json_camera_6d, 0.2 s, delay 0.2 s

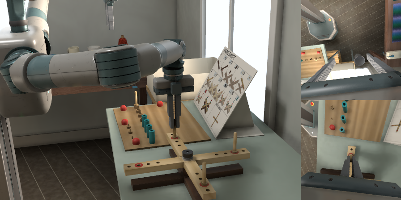R 83 82 1350, 4 94 34, 98 -10 16, 8. L -206 -384 2021, 4 94 34, -18 -33 93, 128. Base. Camera 673, -4 -94 -34
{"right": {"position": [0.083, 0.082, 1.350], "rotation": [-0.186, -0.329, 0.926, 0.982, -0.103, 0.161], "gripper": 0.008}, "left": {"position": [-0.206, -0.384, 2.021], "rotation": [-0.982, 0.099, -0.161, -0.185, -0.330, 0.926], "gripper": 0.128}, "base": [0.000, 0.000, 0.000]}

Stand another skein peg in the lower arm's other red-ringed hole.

{"right": {"position": [0.083, 0.081, 1.350], "rotation": [-0.186, -0.328, 0.926, 0.982, -0.102, 0.161], "gripper": 0.023}, "left": {"position": [-0.206, -0.384, 2.021], "rotation": [-0.982, 0.100, -0.160, -0.185, -0.331, 0.925], "gripper": 0.128}, "base": [0.000, 0.000, 0.000]}
